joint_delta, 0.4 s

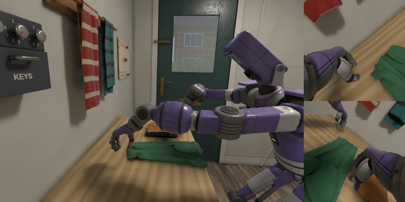R joints 112 46 -73 124 56 -86 70, 512 -96 117, 0 6 -100, 100 9 0, 30, tips 14 24 125, 21 69 125, 4 70 125, -13 70 121. L joints 118 17 -81 37 81 -51 6, 776 133 86, 5 -8 -100, -97 25 -7, 30, tips 15 -24 124, 21 -69 126, 4 -69 125, -13 -70 122. Torso joints 340. Base. Camera 616 787 449, 5 -98 -21, -100 -6 2

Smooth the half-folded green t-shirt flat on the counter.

R506499504501506495499501t500500500i500500500m500500500 L521462417528471515650501t499500500i500500500r500499500 T495
